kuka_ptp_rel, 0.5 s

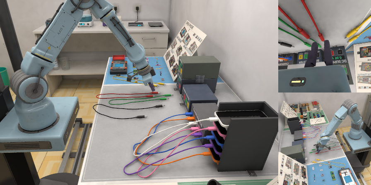R joints -40 36 -22 113 10 12 9, 569 189 38, 42 0 -91, 0 100 0, 19. Torso joints 489. Base. Camera 461 -761 532, 4 87 -48, 100 -4 0

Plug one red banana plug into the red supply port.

PTP_REL {A1 1.99, A2 2.21, A3 2.14, A4 -0.28, A5 1.19, A6 -2.70, A7 0.21}
